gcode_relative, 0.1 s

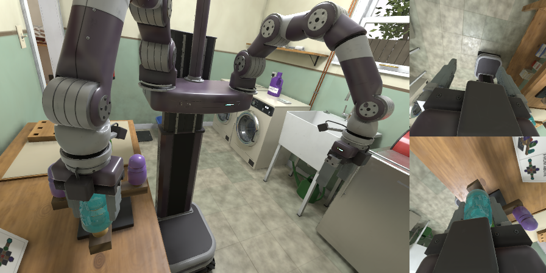R 435 -379 1024, -6 0 -100, -38 -92 3, 55. L 515 251 1039, 0 0 -100, 0 -100 0, 94. Base. Camera 745 -338 1351, -78 43 -45, 41 90 15

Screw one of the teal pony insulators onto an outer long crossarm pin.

T1 G91 G1 X0.8 Y0.0 Z-0.9 A-0.7 B0.2 C-12.5 S44.5
